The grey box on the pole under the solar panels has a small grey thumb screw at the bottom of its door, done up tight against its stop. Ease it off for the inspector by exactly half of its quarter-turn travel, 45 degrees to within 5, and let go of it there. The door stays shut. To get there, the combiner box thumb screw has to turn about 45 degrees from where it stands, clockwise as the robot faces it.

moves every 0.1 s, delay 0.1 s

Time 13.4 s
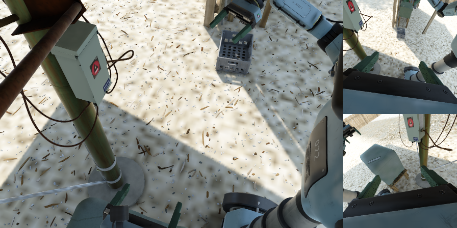C555 R545651438427545448448513584110e645654431 L489647296528551581594502466110e519662211

hold
R492503498500502502500
R480508494500504504500
R469514490501507506500
R461518488501509507500
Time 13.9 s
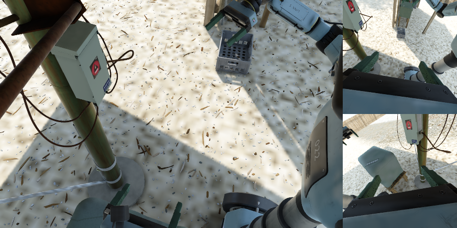C555 R537654436422541452452510587110e643657431 L489647296528551581594502466110e519662211

R457519486501510508500
R455520485501510509500
R453522485501511509500
R452522485501511509486
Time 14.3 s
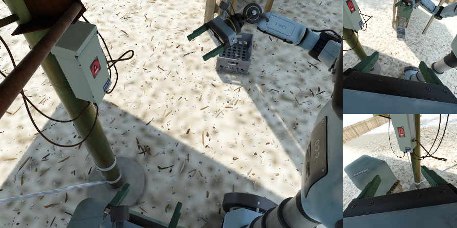C555 R515664429410529467467503594109e637663430 L489647296528551581594502466110e519662211

R453523484500511509500
R454523484500511509480e471528486
R455523483501512508500e467532480
R456523482501512507485e464537471
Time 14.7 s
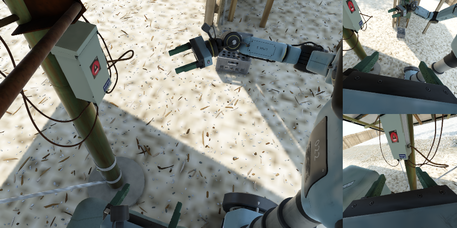C555 R497673423404519481480499598082e624675424 L489647296528551581594502466110e519662211

R456523481500512507500
R456524480500512507485
R457524480501513506500
R457524480501514505485
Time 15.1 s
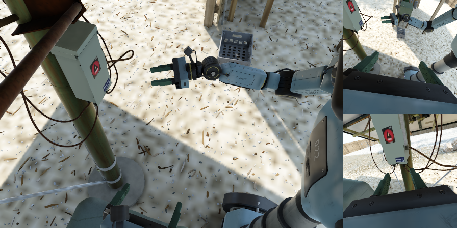C555 R478682415400508498498498600053e606691404 L489647296528551581594502466110e519662211

R456524480500514504500
R456523480500514503486
R458520483500513503500e450498433
R460518485500512502500e452488442
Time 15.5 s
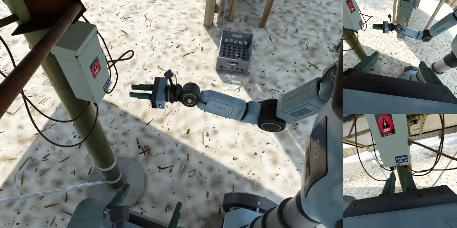C555 R459690407402502518518498598025e585696376 L489647296528551581594502466110e519662211

R466514489500511501500e459483461
R474509495500508501500e468483479
R483505499499505501500
R491503501499503500500
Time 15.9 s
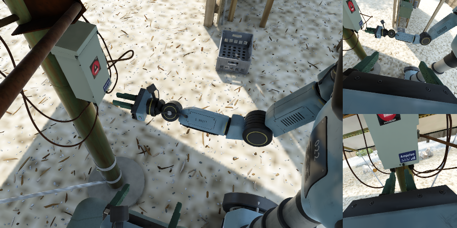C555 R447694405405500530530499595025e571689365 L489647296528551581594502466110e519662211

hold
hold
R499500501
R494497506500501500500
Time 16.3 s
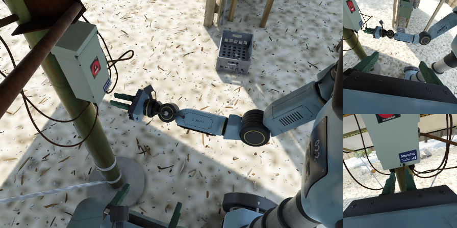C555 R446694405405500531531499595025e570688365 L489647296528551581594502466110e519662211

R490494512500502501500
R489494514
R490496512
R492497508500501500500
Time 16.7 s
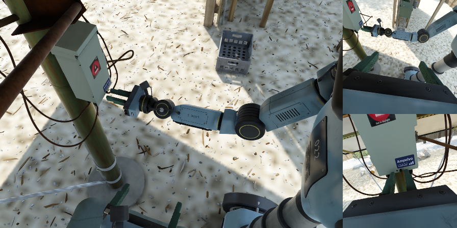C555 R442692410406499533533499594025e565684371 L489647296528551581594502466110e519662211

R495498503
R497499501
hold
hold
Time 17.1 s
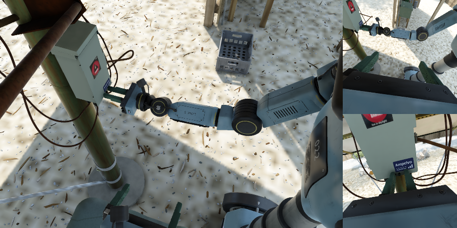C555 R440692411406499534534499594025e563682372 L489647296528551581594502466110e519662211

hold
hold
hold
R500500499499500501475
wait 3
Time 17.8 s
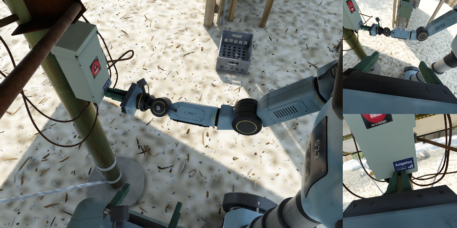C555 R440692411406499534534501594007e564682372 L489647296528551581594502466110e519662211

R500500501499500500500
R500500500494500502500
R500499500487500504500
R500499500481500506500
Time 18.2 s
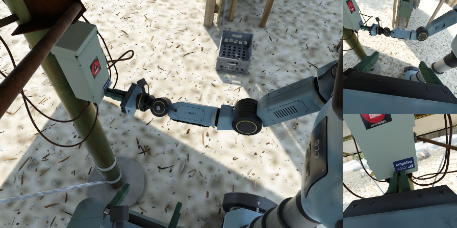C555 R440692411406499533533507594007e564682372 L489647296528551581594502466110e519662211

R500499501476500508500
R500499501474500509500
R500499501473500510500
R500499501475501509500
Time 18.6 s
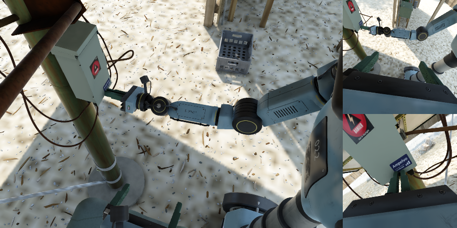C555 R440692411406499533529544585007e564682374 L489647296528551581594502466110e519662211

R500499501478501508500
R500499501484500506500
R500499501490500504500
R500499501495501502500
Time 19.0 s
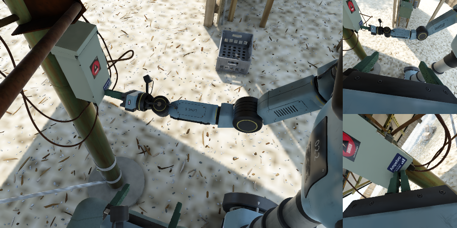C555 R440692411406499533523569568007e564683375 L489647296528551581594502466110e519662211

hold
hold
R500499501500500500511
hold
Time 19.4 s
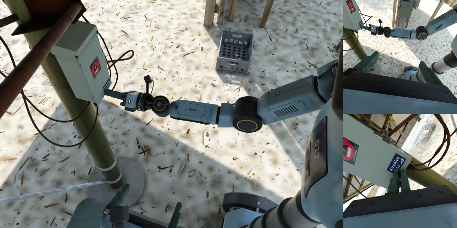C555 R440691411406499533522572566012e564683375 L489647296528551581594502466110e519662211

hold
hold
R500501499500500500526
R504501497
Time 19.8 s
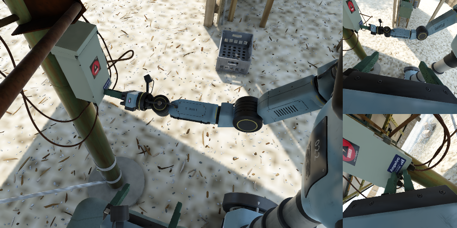C555 R440691411406499533522572566025e564683375 L489647296528551581594502466110e519662211

R510501496500500500540
R517500493500500500533
R522499491500500500540
R526500491500500500538
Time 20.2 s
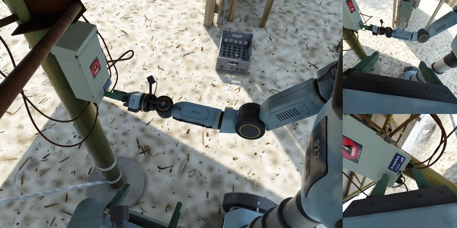C555 R445691409406499533522572566080e569687363 L489647296528551581594502466110e519662211

R528501491
R524501493
R518500495
R511499496
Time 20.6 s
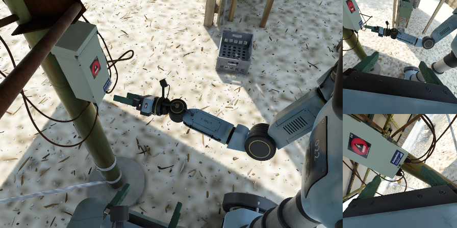C555 R456692405406499533522572566110e575690350 L489647296528551581594502466110e519662211

R506499497e506503497
R502500499e504503501
Re501501502
hold
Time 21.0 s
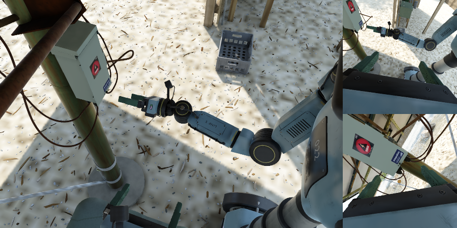C555 R459692404406499533522572566110e577691350 L489647296528551581594502466110e519662211

hold
hold
hold
hold
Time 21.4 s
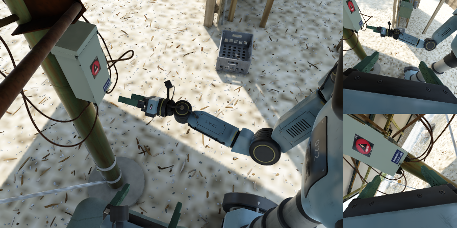C555 R459692404406499533522572566110e577691350 L489647296528551581594502466110e519662211

hold
hold
hold
hold
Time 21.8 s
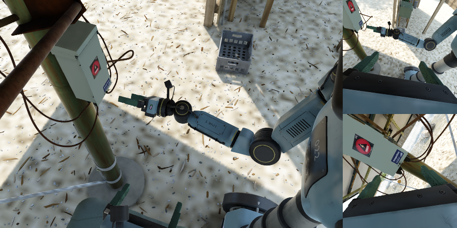C555 R459692404406499533522572566110e577691350 L489647296528551581594502466110e519662211

done
